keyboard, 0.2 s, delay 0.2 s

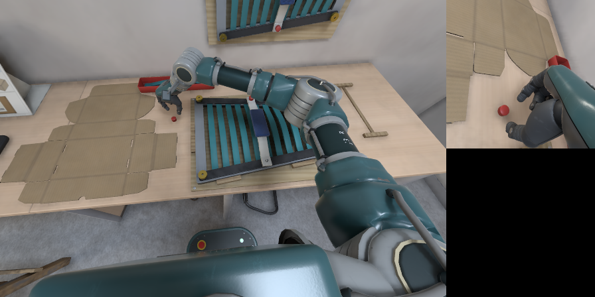R -190 478 440, 0 100 -1, -92 1 40, 21, tips 15 22 124, 15 72 125, 6 44 74, -10 40 66, -22 40 59. Base. Head -6 60. Camera 534, 0 87 49, 100 0 0

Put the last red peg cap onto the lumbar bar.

> d1
